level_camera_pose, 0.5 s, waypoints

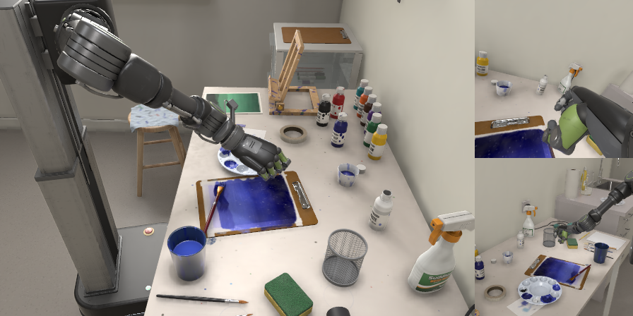R 90 579 715, 33 92 22, 83 -18 -53, 14, tips 19 30 97, 20 70 97, 6 50 71, -12 46 64, -26 44 58. Camera 1488, 0 61 79, 100 0 0
R522645429533592522583482447014t500500500i500500500m500500500r500500500l500500500

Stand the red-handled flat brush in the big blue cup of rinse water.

R496663427511599509594492468014r500501500l500500501
